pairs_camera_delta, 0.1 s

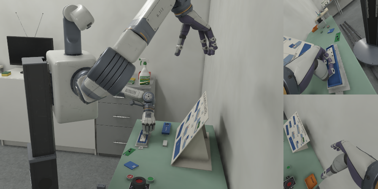R 171 -143 927, -3 95 31, 91 -10 39, 96, tips 15 -12 123, 21 106 124, 4 106 125, -13 107 122, -28 104 102. L 15 236 1583, -7 98 17, 0 -17 99, 0, tips 17 -36 107, 19 -52 108, 6 -44 68, -10 -41 61, -21 -40 55. Base. Camera 733, 3 -95 -31

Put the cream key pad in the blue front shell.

R: position x=+0 y=+0 z=+0 | L: position x=+0 y=+4 z=+1 thumb thumb_x=+1 thumb_y=-3 thumb_z=-1 index index_x=+1 index_y=+3 index_z=-2 middle middle_x=+0 middle_y=+0 middle_z=+0 ring ring_x=+0 ring_y=+1 ring_z=+0 little little_x=+0 little_y=+1 little_z=+1 | base forward=+0 left=+0 turn_left=+0.0
